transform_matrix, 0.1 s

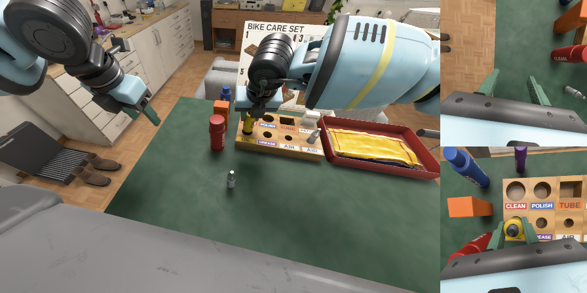R 573 -1 102, 37 7 -93, 20 -98 0, 34. L 445 269 159, 26 -4 -97, -14 -99 0, 60. Base. Head 12 52. Camera 198 16 414, 60 13 -79, 21 -98 0
right matrix: 0.910 0.195 0.367 0.573 0.183 -0.981 0.069 -0.001 0.373 0.004 -0.928 0.102; gripper: 0.034
left matrix: 0.956 -0.142 0.255 0.445 -0.137 -0.990 -0.038 0.269 0.258 0.001 -0.966 0.159; gripper: 0.060
base: 0.000 0.000 0.000
head: 0.211 0.909

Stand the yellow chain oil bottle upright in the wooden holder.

right matrix: 0.909 0.195 0.368 0.573 0.182 -0.981 0.070 -0.001 0.374 0.004 -0.927 0.096; gripper: 0.031
left matrix: 0.956 -0.142 0.256 0.445 -0.137 -0.990 -0.037 0.269 0.258 0.001 -0.966 0.159
